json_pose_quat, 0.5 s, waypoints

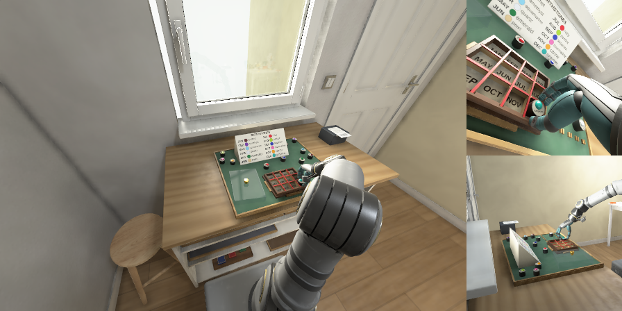R 381 -289 55, 3 -1 -100, 97 -25 3, 32, tips 12 17 104, 18 61 105, 3 61 105. Base. Camera 22 134 569, 75 -22 -63, -28 -96 0
{"arm": {"position": [0.381, -0.289, 0.055], "rotation": [0.012, 0.789, 0.614, 0.010], "gripper": 0.032, "thumb": [0.012, 0.017, 0.104], "index": [0.018, 0.061, 0.105], "middle": [0.003, 0.061, 0.105]}, "base": [0.000, 0.000, 0.000]}

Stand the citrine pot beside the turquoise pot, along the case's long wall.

{"arm": {"position": [0.397, -0.272, 0.096], "gripper": 0.037, "thumb": [0.012, 0.014, 0.104], "index": [0.018, 0.064, 0.105], "middle": [0.003, 0.064, 0.105]}}
